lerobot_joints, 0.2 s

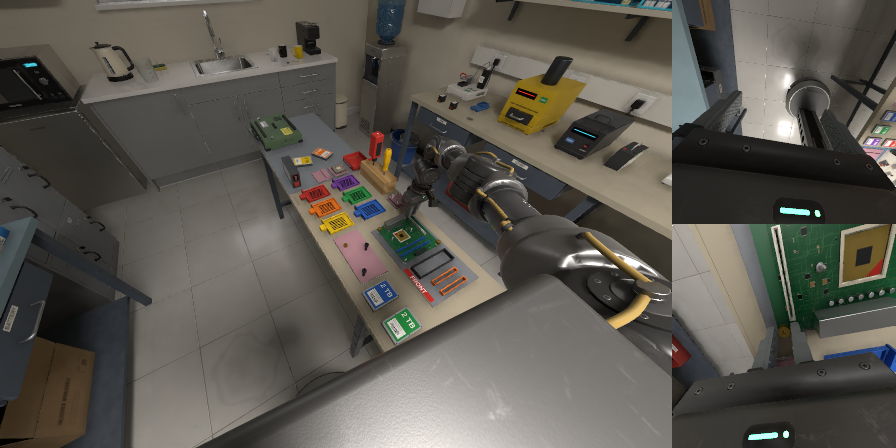R joints 65 39 -63 25 -77 -17 63, 573 -550 38, 0 0 -100, -12 99 0, 20. L joints -30 139 34 103 -72 38 136, 477 416 438, 0 0 -100, 0 -100 0, 110. Torso joints 873. Base. Camera 121 -30 704, 59 -25 -77, -39 -92 0
{"right_j1.pos": 65.2, "right_j2.pos": 39.3, "right_j3.pos": -62.8, "right_j4.pos": 25.1, "right_j5.pos": -76.7, "right_j6.pos": -17.3, "right_j7.pos": 62.6, "right_grip.pos": 18, "left_j1.pos": -29.9, "left_j2.pos": 139.0, "left_j3.pos": 34.1, "left_j4.pos": 102.7, "left_j5.pos": -72.5, "left_j6.pos": 38.2, "left_j7.pos": 136.0, "left_grip.pos": 100, "t1.pos": 872.6, "forward.pos": 0.0, "left.pos": 0.0, "turn_left.pos": 0.0}

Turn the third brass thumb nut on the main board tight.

{"right_j1.pos": 65.2, "right_j2.pos": 39.3, "right_j3.pos": -62.8, "right_j4.pos": 25.0, "right_j5.pos": -76.7, "right_j6.pos": -17.3, "right_j7.pos": 62.7, "right_grip.pos": 11, "left_j1.pos": -29.9, "left_j2.pos": 139.0, "left_j3.pos": 34.0, "left_j4.pos": 102.7, "left_j5.pos": -72.5, "left_j6.pos": 38.2, "left_j7.pos": 136.0, "left_grip.pos": 100, "t1.pos": 872.6, "forward.pos": 0.0, "left.pos": 0.0, "turn_left.pos": 0.0}
